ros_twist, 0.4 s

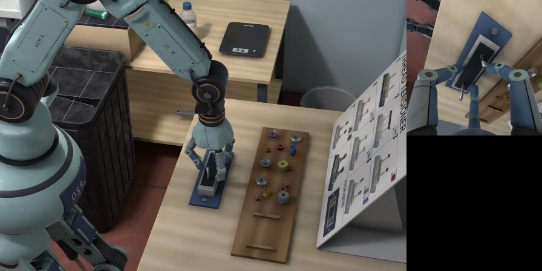R 428 38 46, 1 0 -100, 100 1 1, 50, tips 0 -33 146, 29 17 146, -28 17 146. Base. Camera 718 -1069 1182, -20 71 -67, 97 24 -4

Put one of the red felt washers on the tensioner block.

twist: {linear: {x: 0.026, y: -0.003, z: 0.121}, angular: {x: 0.00, y: 0.02, z: 0.30}}
gripper: {position: 0.050}
thumb: {thumb_x: 0.000, thumb_y: 0.000, thumb_z: 0.000}
index: {index_x: 0.000, index_y: 0.000, index_z: 0.000}
middle: {middle_x: 0.000, middle_y: 0.000, middle_z: 0.000}
cmd_vel: {linear: {x: 0.000, y: 0.000}, angular: {z: 0.000}}
